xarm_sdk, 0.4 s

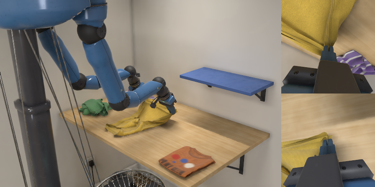R 630 -132 78, 49 0 -87, 0 -100 0, 4. L 629 122 84, 42 0 -91, -35 92 -16, 3. Base. Camera -616 -1298 815, 61 71 -34, 75 -66 -4
right.set_servo_cartesian([629.8, -132.3, 77.8, -179.9, -29.1, 0.1])
right.set_gripper_position(33)
left.set_servo_cartesian([628.8, 121.9, 83.7, -169.7, 22.8, -155.0])
left.set_gripper_position(26)
base.move(0.0, 0.0, 0.0)

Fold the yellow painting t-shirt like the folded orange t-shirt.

right.set_servo_cartesian([631.5, -130.3, 58.9, -180.1, -33.5, 0.2])
right.set_gripper_position(10)
left.set_servo_cartesian([630.6, 121.2, 63.9, -168.3, 28.2, -156.4])
left.set_gripper_position(1)
